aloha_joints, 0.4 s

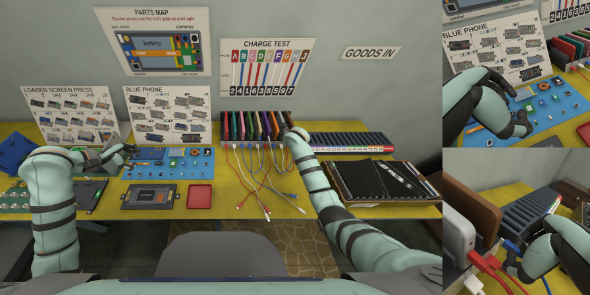R joints 27 19 -6 82 11 -95 125, 570 -368 876, 42 4 -91, 19 -98 5, 0, tips 17 30 91, 16 45 92, 5 38 52. L joints 2 26 23 130 94 -108 61, 378 285 1012, 3 -57 -82, -100 -4 0, 14, tips 14 -21 91, 14 -58 91, 6 -37 62. Torso joints 319. Base. Head 0 49. Camera 98 0 1442, 62 0 -79, 0 -100 0
[0.035, 0.452, 0.393, 2.264, 1.635, -1.893, 1.058, 0.17, 0.014, -0.021, 0.091, 0.014, -0.058, 0.091, 0.006, -0.037, 0.062, 0.464, 0.340, -0.097, 1.434, 0.185, -1.665, 2.187, 0.00, 0.017, 0.030, 0.091, 0.016, 0.045, 0.092, 0.005, 0.038, 0.052, 0.319, 0.000, 0.000, 0.000, -0.003, 0.850]

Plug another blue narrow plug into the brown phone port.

[0.035, 0.452, 0.393, 2.264, 1.635, -1.894, 1.058, 0.18, 0.014, -0.021, 0.091, 0.014, -0.058, 0.091, 0.006, -0.037, 0.062, 0.471, 0.358, -0.119, 1.430, 0.194, -1.667, 2.131, 0.00, 0.017, 0.038, 0.087, 0.018, 0.037, 0.087, 0.005, 0.038, 0.052, 0.319, 0.000, 0.000, 0.000, -0.002, 0.850]
